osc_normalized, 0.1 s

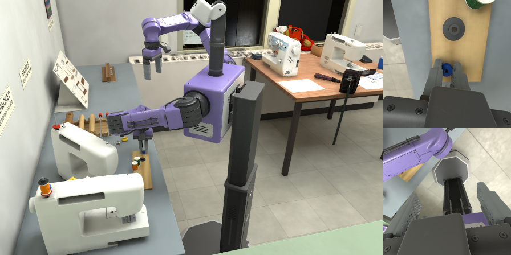R 359 1 445, 0 0 -100, 0 -100 0, 94. L 410 50 22, -7 16 -99, 92 40 0, 18. Base. Camera -374 1258 973, 34 -80 -49, -92 -40 2

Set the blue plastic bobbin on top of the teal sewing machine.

[0.000, 0.000, 0.000, 0.000, 0.000, 0.000, -1.00, 0.000, 0.000, 0.056, 0.000, 0.000, 0.000, 0.73, 0.000, 0.000, 0.000]
